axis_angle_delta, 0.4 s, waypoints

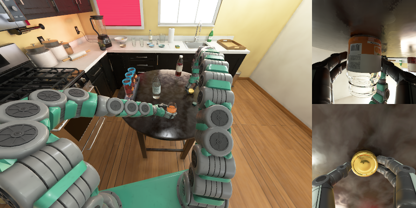R 709 -476 25, 0 0 -100, -25 97 0, 51, tips 0 -34 145, 12 35 147, -12 34 146. L 488 -218 49, 23 -85 -47, 96 26 0, 62, tips 0 40 145, 12 -40 146, -12 -39 147. Camera 30 -17 590, 70 -14 -70, -20 -98 0

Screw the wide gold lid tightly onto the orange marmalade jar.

right position: -6.9 10.8 9.0; rotation: -0.02 -0.01 1.00 13.9; gripper: 3.6; thumb: 0.0 3.5 -1.3; index: 0.0 -3.1 -0.9; middle: 0.0 -3.1 -0.9
left position: 0.0 0.0 0.0; rotation: -0.90 -0.36 0.24 0.1; gripper: 4.8; thumb: 0.0 -3.8 -1.2; index: 0.0 3.1 -0.7; middle: 0.0 3.1 -0.7
